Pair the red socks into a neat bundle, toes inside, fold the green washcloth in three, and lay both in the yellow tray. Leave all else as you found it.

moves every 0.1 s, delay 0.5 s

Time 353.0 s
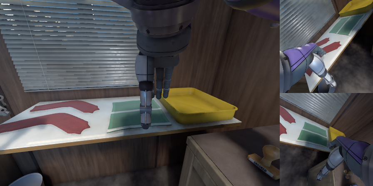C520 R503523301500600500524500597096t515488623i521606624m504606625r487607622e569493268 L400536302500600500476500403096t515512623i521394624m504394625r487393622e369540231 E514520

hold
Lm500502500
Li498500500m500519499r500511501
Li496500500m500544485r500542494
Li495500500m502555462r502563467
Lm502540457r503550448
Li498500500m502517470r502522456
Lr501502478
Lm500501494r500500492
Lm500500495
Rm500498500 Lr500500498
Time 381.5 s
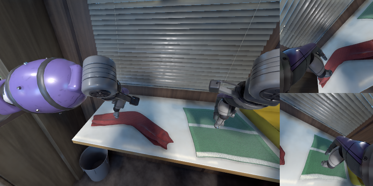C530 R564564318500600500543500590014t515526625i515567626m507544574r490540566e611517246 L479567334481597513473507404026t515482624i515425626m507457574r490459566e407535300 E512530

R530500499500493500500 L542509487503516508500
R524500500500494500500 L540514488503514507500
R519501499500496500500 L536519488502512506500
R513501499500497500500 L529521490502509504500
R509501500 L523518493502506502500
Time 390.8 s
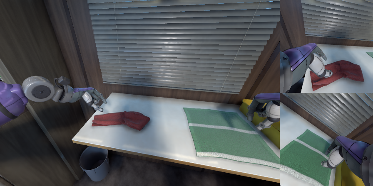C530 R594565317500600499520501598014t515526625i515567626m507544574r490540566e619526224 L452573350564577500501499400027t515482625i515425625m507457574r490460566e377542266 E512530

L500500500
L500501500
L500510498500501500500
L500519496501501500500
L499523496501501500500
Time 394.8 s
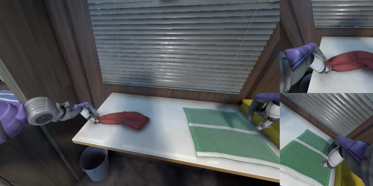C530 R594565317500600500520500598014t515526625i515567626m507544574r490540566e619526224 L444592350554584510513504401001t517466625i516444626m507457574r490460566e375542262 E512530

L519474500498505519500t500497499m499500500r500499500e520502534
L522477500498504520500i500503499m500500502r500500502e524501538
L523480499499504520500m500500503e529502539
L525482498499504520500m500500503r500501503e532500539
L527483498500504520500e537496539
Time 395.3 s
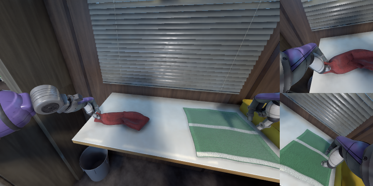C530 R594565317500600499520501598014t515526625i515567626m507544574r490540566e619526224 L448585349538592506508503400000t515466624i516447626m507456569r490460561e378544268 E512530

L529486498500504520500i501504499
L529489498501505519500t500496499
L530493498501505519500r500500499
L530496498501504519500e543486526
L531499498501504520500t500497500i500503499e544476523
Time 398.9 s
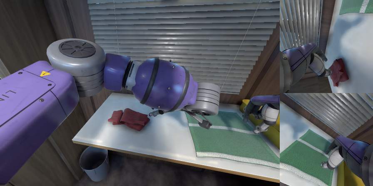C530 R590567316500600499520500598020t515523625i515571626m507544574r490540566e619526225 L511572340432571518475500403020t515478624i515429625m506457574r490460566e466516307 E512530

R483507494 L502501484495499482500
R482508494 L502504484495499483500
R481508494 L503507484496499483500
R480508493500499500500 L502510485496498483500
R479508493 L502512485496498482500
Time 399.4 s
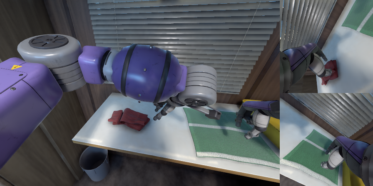C530 R582570313500600500520500598020t515523625i515571626m507544574r490540566e619526225 L514569332458590511478501403020t515478624i515429625m506457574r490460566e455514308 E512530

R480508493 L502512486496499483500
R487505496 L502507491497500489500
hold
hold
L500501500
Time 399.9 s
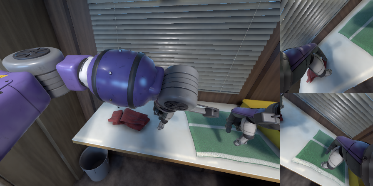C530 R572574309500600500519500598020t515523625i515571626m507544574r490540566e619526228 L516573323488599503480500402020t515478624i515429625m506457574r490460566e444520310 E512530

hold
B500497500
B500491500
B500484500
B500479501
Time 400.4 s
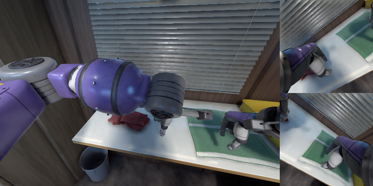C530 R568575308500600500519500598020t515523625i515571626m507544574r490540566e618526231 L518575320501600500481500402020t515478624i515429625m506457574r490460566e438525310 E512530

B500473501
B500469501
B501466501
B501465501
B500463501
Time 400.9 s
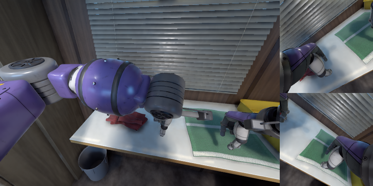C530 R568575308500600500519500598020t515523625i515571626m507544574r490540566e617526231 L518575320501600500481500402020t515478624i515429625m506457574r490460566e437525311 E512530

B500463501
R500500499 B500464501
B501467501
B500470501
B500475501
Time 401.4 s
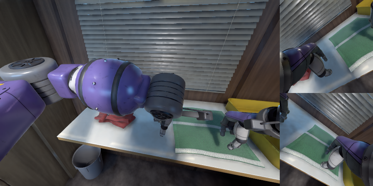C530 R568575308500600500519500598020t515523625i515571626m507544574r490540566e616526231 L518575320500600499481500402020t515478624i515429625m506457574r490460566e436525311 E512530

B500481501
B500486501
B500493500
hold
hold
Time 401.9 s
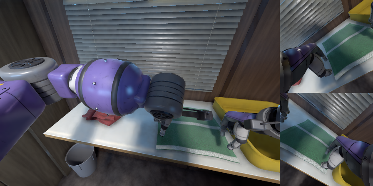C530 R568575308500600500519500598020t515523625i515571626m507544574r490540566e617526231 L517575320500600499481500402020t515478624i515429625m506457574r490460566e436525311 E512530

hold
hold
hold
L486494505500499498500
L471487511500498495500
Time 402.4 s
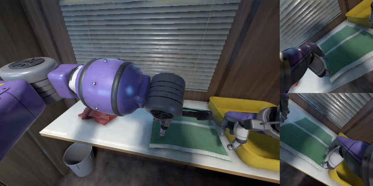C530 R568575308500600500519500598020t515523625i515571626m507544574r490540566e618526231 L517575320500600500481500402020t515478624i515429625m506457574r490460566e438525310 E512530

L459482516500497493500
L456482517500496493500e447500482
L451482520500495492500e440500475
L448485521500495491500
L443490522500495490500
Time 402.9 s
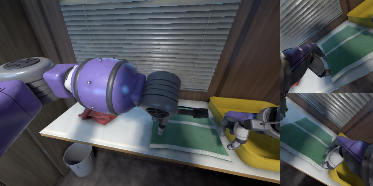C530 R568575308500600500519500598020t515523625i515571626m507544574r490540566e618526231 L516575321501600500481500402020t515478624i515429625m506457574r490460566e435525310 E512530

L440494523500495490500
L440498523500495490500
L439499524500494489500e457509453
L440501523500494489500
L442501522500494490500
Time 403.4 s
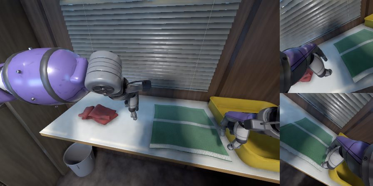C530 R568575308500600500519500598020t515523625i515571626m507544574r490540566e618526231 L490565331517599500489502401020t515478624i515429625m506457574r490460566e407526300 E512530

L442502522500495490500
L443502522500495490500
L445506521500495491500
L449511520500495492500
L454518518500496493500
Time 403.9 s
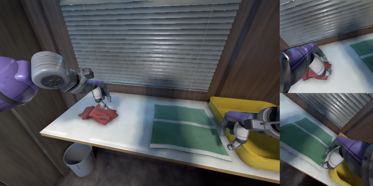C530 R568575308500600500519500598020t515523625i515571626m507544574r490540566e618526231 L460564343535594503499503400020t515478624i515429625m506457574r490460566e383532277 E512530

L462521515500497495500
L469521513500498497500
L475518510500498498500
L486511506
L495504502
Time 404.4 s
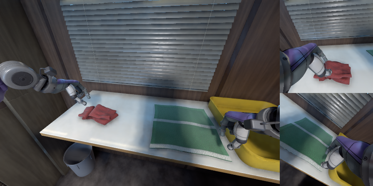C530 R568575308500600500519500598020t515523625i515571626m507544574r490540566e618526231 L433567354550587506509502400020t515478624i515429625m506457574r490460566e375535262 E512530

L500500500501500500500
hold
hold
L501508504499507500500
L502515507500513500500
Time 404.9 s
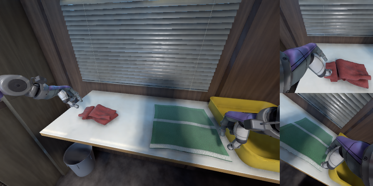C530 R568575308500600500519500598020t515523625i515571626m507544574r490540566e618526231 L420575360554584508512502401020t515478624i515429625m506457574r490460566e374536260 E512530

L502520510500517500500
L501519510501516500500
L501520507501512499500e508504518
L501520504501508500500
L500518502
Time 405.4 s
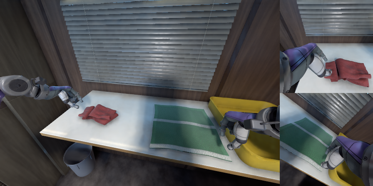C530 R568575308500600500519500598020t515523625i515571626m507544574r490540566e618526231 L420577360554584505506502400020t515478624i515429625m506457574r490460566e374537261 E512530

L500517501500502500500
L500513501
L500510500
L500507499
hold
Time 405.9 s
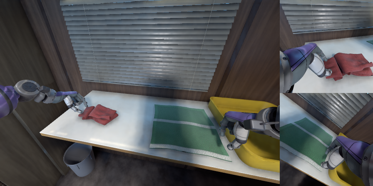C530 R568575308500600500519500598020t515523625i515571626m507544574r490540566e618526231 L421588364554584494484503401020t515478624i515429625m506457574r490460566e378539270 E512530

Lt499500501
hold
Lt499499500i500502500
L501503500t499495500i500504500
L501502500
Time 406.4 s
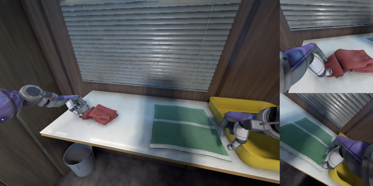C530 R568575308500600500519500598020t515523625i515571626m507544574r490540566e618526231 L421592364555584494483503401020t516477624i515429625m506457574r490460566e379541271 E512530

Lt498496500i500504500
Lt498496500i500504500
Lt498496500i500504500
Lt498496500i500504500
Lt498496500i500505500
Lt498495500i500505500
Lt498495500i500505500
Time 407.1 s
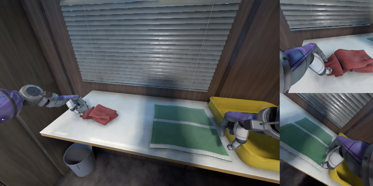C530 R568576308500600500519500598020t515523625i515571626m507544574r490540566e618526231 L421592364555584493483503401013t517473624i515433625m506457574r490460566e379541271 E512530

Lt498495500i500505500
Lt499493498i501508498
Lt501476490i504524490m500500497r500500498
Lt503464481i507534480r500500497
Lt503467483i506532482m500500497
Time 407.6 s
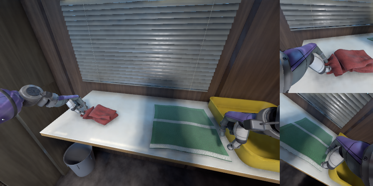C530 R568575308500600500519500598020t515523625i515571626m507544574r490540566e618526231 L421592364555584493483503401004t517467625i516439626m506457574r490460566e379541271 E512530

Lt502470484i504530483m500500497r500500497
L500500500500500501500t502472486i505528485m500500497r500500497
L502493499500500505500t502476489i505525488m500500497
L503485498500499510500t501479491i504521490m500500497r500500497
L505479498501499513500t501482493i504518492m500500497
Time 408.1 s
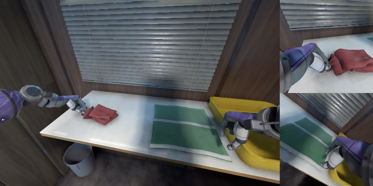C530 R568575308500600500519500598020t515523625i515571626m507544574r490540566e618526231 L421593364554584493483503401000t517460623i518445625m506457572r490460563e379541271 E512530

L505476497501499514500t501485495i503515494m500500497r500499497
L506475497501499515500t500488496i502513495m500500497
L506475498501499515500t500489496i502511496
L504483499501499510500t499491497i501510497m500499498r500499499
L501493500t499493497i501508497
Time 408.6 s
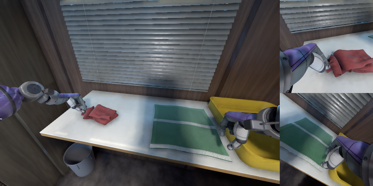C530 R568576308500600500519500598020t515523625i515571626m507544574r490540566e618526231 L422590363549587493483502401000t516460624i516445625m506456568r490460560e379540270 E512530

Lt499494498i501507498r500498499
Lt499495498i501505498m500500501r500499500
Lm500500502r500500502
hold
Lt500494498i501507498m500500502r500501502
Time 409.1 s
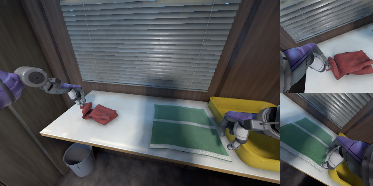C530 R568576308500600500519500598020t515523625i515571626m507544574r490540566e618526231 L423579362527596496485500401000t516460624i516445625m506456563r490458557e379536271 E512530

Lt500490497i502511497m500501500r499500500
L503499499500500503500t500487496i502513496m500500499r500500499
L508494498501500509500t500489496i502511496m500500498r500499498
L513489498502499515500t499491497i501508497m500499498
L515488498503499518500t499493498i501506498e506491512
